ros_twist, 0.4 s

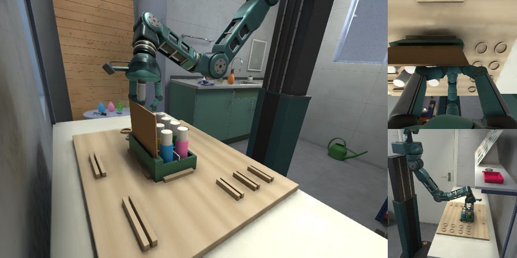R 528 192 1005, 1 0 -100, -18 -98 0, 0, tips 0 -7 147, 6 3 147, -6 3 147. Base. Camera 536 728 1158, -27 -89 -35, -96 27 8

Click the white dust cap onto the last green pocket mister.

twist: {linear: {x: 0.000, y: -0.001, z: -0.026}, angular: {x: 0.00, y: 0.00, z: 0.00}}
gripper: {position: 0.038}
thumb: {thumb_x: 0.000, thumb_y: 0.055, thumb_z: -0.047}
index: {index_x: -0.064, index_y: -0.037, index_z: -0.079}
middle: {middle_x: 0.062, middle_y: -0.036, middle_z: -0.078}
cmd_vel: {linear: {x: 0.000, y: 0.000}, angular: {z: 0.000}}
